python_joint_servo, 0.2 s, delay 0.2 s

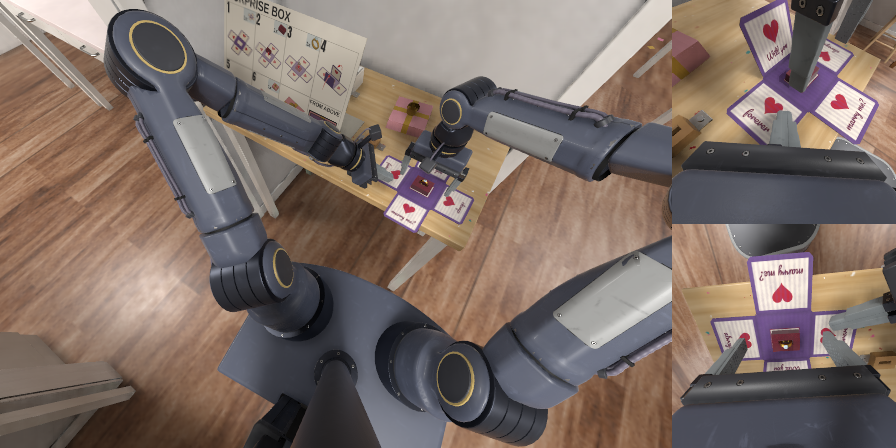R joints -6 43 34 92 -42 71 64, 454 -23 64, 0 0 -100, 13 99 0, 110. L joints 32 36 35 122 43 11 67, 458 71 17, 35 -68 -64, -89 -46 0, 0. Torso joints 401. Base. Camera 28 26 592, 38 18 -91, 42 -91 0
right.servo_j([-0.096, 0.745, 0.602, 1.603, -0.731, 1.233, 1.113])
right.gripper.move(0.110)
left.servo_j([0.561, 0.625, 0.619, 2.122, 0.744, 0.189, 1.167])
left.gripper.move(0.000)
torso.move(0.401)
base.move(0.000, 0.000, 0.000)

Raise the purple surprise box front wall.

right.servo_j([-0.146, 0.647, 0.612, 1.855, -0.704, 1.114, 1.276])
left.servo_j([0.556, 0.626, 0.612, 2.121, 0.742, 0.188, 1.169])
